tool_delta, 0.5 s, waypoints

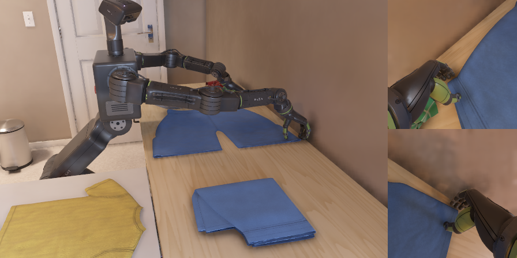R 421 626 1301, 0 100 1, 98 0 19, 49, tips 15 15 125, 21 79 125, 4 79 125, -12 80 122, -27 82 109. L 220 627 1697, -1 100 1, -98 -1 -21, 50, tips 15 -14 124, 21 -79 125, 4 -79 125, -12 -80 122, -28 -82 109. Base. Camera 1423, -1 41 91, 100 2 0

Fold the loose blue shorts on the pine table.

R500500505500500500501t500500500i500501500m500500500r500500500l500500500 L500501503500500500499t501499500i500500500m500500500r500499500l501500500 B500500500
